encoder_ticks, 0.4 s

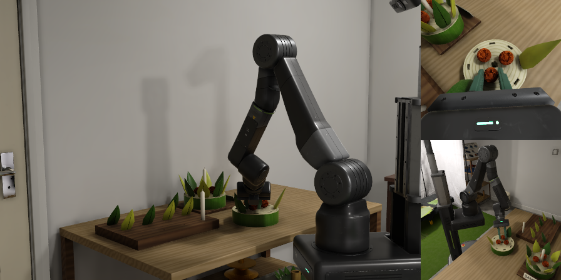R joints 51 41 108 82 -31 134, 241 -424 65, -9 -71 -70, -99 12 0, 31. Torso joints 450. Base. Camera 536 1431 533, -8 -99 -13, -100 8 -1
2632,2511,3278,2986,1691,3577,31,450,0,0,2048

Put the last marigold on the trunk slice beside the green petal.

2633,2511,3276,2990,1692,3571,41,450,0,0,2048
